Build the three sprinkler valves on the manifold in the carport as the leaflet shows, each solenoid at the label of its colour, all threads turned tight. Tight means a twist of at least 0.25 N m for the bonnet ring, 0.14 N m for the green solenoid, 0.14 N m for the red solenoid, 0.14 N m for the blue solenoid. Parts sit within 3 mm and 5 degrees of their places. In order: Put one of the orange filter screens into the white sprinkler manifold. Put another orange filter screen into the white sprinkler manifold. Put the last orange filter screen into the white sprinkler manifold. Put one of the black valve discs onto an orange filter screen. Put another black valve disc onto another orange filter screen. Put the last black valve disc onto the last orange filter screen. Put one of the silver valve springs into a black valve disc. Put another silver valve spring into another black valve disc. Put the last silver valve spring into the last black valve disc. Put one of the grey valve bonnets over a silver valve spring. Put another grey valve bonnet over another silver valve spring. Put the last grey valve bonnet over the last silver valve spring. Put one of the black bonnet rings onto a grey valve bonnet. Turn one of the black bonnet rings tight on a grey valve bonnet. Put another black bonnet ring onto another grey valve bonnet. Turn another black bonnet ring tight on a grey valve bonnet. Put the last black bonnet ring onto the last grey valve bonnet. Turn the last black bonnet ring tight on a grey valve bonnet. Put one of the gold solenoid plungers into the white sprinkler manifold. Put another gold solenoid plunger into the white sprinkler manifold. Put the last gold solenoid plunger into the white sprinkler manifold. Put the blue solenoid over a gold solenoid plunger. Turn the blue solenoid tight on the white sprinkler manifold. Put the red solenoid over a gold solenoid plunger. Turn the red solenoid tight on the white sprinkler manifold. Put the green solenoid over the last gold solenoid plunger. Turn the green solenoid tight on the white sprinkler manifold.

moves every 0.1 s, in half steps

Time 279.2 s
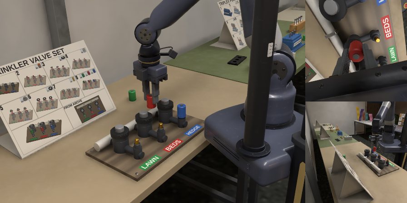C527 R493632504500600500574500433029e549511494

R538510430500432500500
R528518449498448500500
R515524475
R507520493500496500500
R502508500500500500500
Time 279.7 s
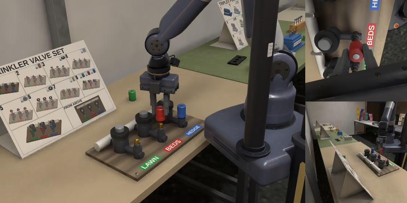C527 R499637493500600500593500464029e549510490

hold
hold
hold
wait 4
R502508502
R502518504
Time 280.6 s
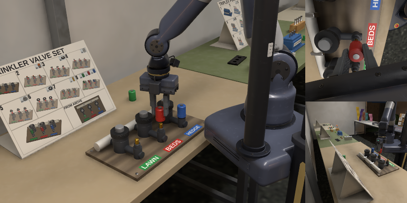C527 R499638494500600500593500464029e548511490

R502526502
R502528500
R502522500
R502516500
R502510500
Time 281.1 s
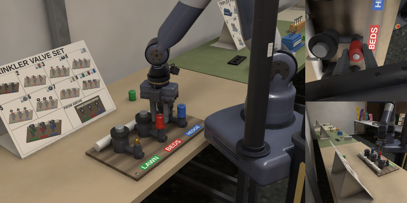C527 R499645494500600500593500464029e542513491

R502510500
hold
hold
R502500500500526500500
R502500500500554500500
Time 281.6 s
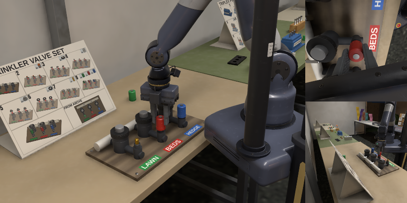C527 R499646494500600500590500457029e541514491

R502500500500580500500
R502500500500600500500
R502500500500608500500
R502500500500608500500
R502500500500610500500
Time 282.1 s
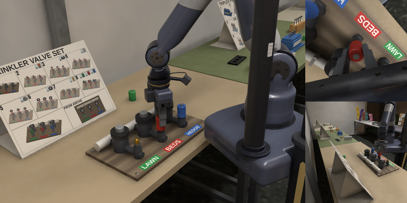C527 R499646494500600500521500402029e541514491

R502500500498610500500
R502500500498610502500
R502500500500610502500
R502500500498610500500
R502500500498610502500
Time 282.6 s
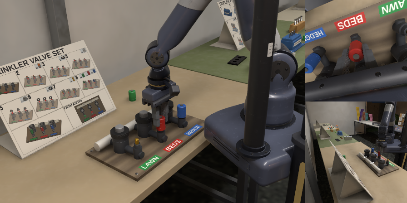C527 R499646494500600500426500433029e541514491

R502500500500610502500
R502500500500612502500
R502500500500610502500
R502500500500610502500
R502500500500610502500
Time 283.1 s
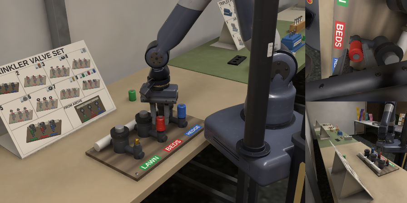C527 R499646494501600500405500530029e541514491

R502500500500610502500
R502500500500612502500
R502500500500608502500
R502500500500588502500
R502500500500568502500
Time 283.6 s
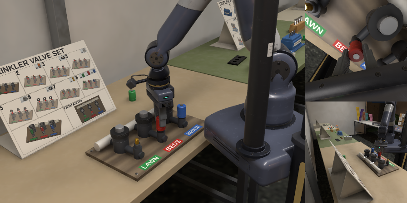C527 R499646494500600500471500596029e541514491

R502498500500538502500
hold
hold
R502500500500500500510
R502500500500500500508
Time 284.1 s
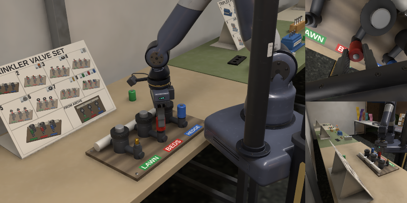C527 R499646494500600500488500599032e541514491

hold
hold
R502498500500492500500
R502498500500454500500
R502498502500414502500
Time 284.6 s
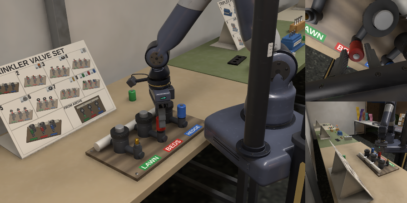C527 R499646494500600500473500596037e541514491

R502500502500394502500
R502500500500390500500
R502498500502390500500
R502498500502392500500
R502500500500392500500
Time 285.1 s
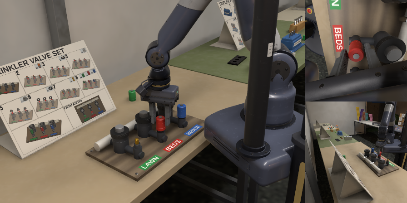C527 R499646494500600500404500528037e541514491

R502500500500388500500
R502498502500388500500
R502498500500388500500
R502500500500390500500
R502500500500388500500
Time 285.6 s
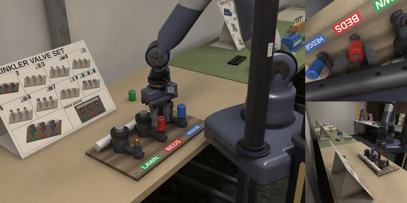C527 R499646494500600500428500430037e541514491

R502498502502390500500
R502498502502390500500
R502500500500390500500
R502500500500390500500
R502498500500388500500
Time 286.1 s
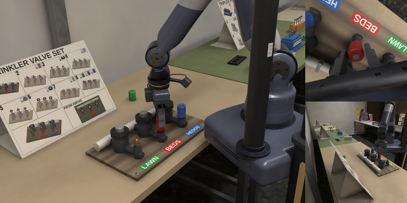C527 R499646494500600500524500403037e541514491

R502498500502388500500
R502498500502390500500
R502500500500390500500
R502500500500390500500
R502500502500398500500
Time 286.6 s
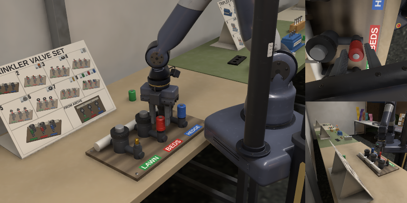C527 R499646494500600500596500472037e541514491

R502498500500436500500
R502498500500478500500
hold
R502500502500500500484
hold
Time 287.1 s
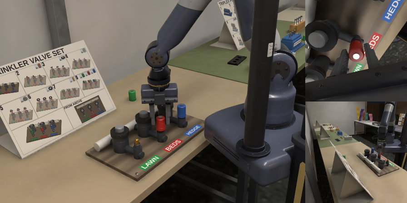C527 R499646494500600500600500500031e541514491

R502498500
hold
R502498500500508500500
R502498500500546500500
R502498500500588500500
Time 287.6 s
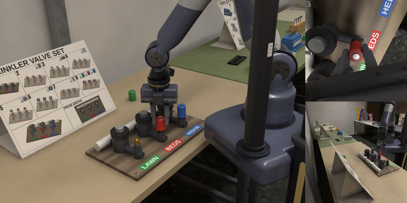C527 R499646494500600500597500477029e541514491

R502498500500606500500
R502498500500610500500
R502498500500610500500
R502498500500610500500
R502498500500610500500
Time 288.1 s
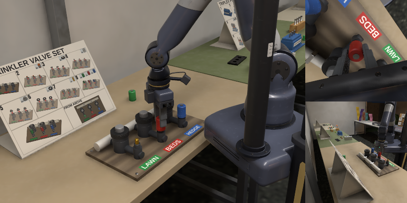C527 R499646494500600500529500404029e541514491

R502498500500610502500
R502498500500610502500
R502498500500610500500
R502498500498612500500
R502498500500610502500
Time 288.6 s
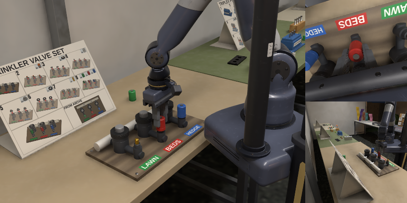C527 R499647494500600500431500427029e540514491

R502498500500610502500
R502498500498610502500
R502498500498612502500
R502498500500610502500
R502498500500610500500
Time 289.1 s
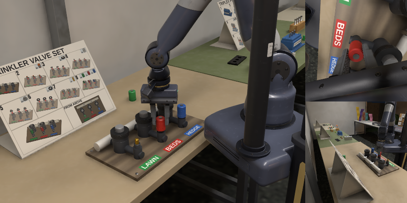C527 R499647494500600500403500522029e540514491

R502498500500610502500
R502498500500610502500
R502498500500612502500
R502498500500610502500
R502498500500602502500
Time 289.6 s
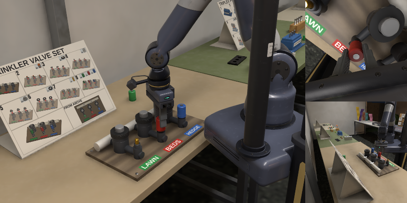C527 R499647494500600500470500595029e540514491

R502498500500562500500
R502498500500522500500
hold
hold
R502498500500500500510
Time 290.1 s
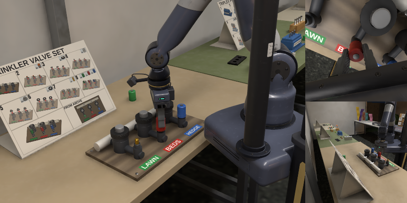C527 R499647494500600500488500599030e540514491

R502498500500500500508
hold
hold
R502500500500492500500
R502500500500454500500
R502498502500412500500
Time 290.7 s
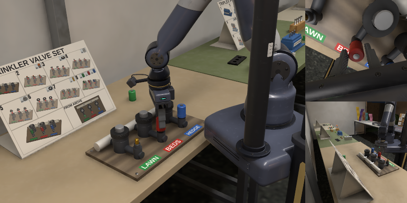C527 R499647494500600500474500596037e540514491

R502498502500392500500
R502498500500390500500
R502500500500392500500
R502500500500390500500
R502500500500388500500
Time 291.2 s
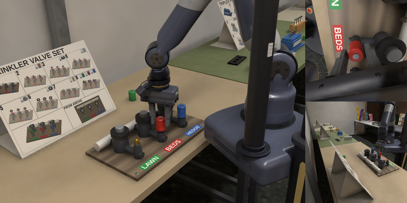C527 R499647494500600500404500527037e540514491

R502498500500390500500
R502498500500390500500
R502498500500392500500
R502500502500388500500
R502500502500388500500
